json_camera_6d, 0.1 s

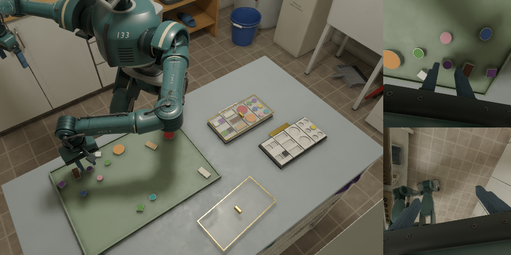R -710 -270 1199, 0 61 79, -88 -37 28, 110. L -363 129 1047, 1 61 79, -83 45 -34, 32. Base. Camera 958, 0 -61 -79
{"right": {"position": [-0.710, -0.270, 1.199], "rotation": [-0.467, 0.702, -0.538, -0.884, -0.372, 0.284], "gripper": 0.110}, "left": {"position": [-0.363, 0.129, 1.047], "rotation": [0.563, 0.654, -0.505, -0.826, 0.451, -0.337], "gripper": 0.032}, "base": [0.000, 0.000, 0.000]}

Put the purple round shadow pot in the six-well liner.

{"right": {"position": [-0.710, -0.270, 1.199], "rotation": [-0.467, 0.702, -0.538, -0.884, -0.372, 0.284], "gripper": 0.110}, "left": {"position": [-0.363, 0.129, 1.048], "rotation": [0.563, 0.654, -0.505, -0.826, 0.450, -0.339], "gripper": 0.032}, "base": [0.000, 0.000, 0.000]}
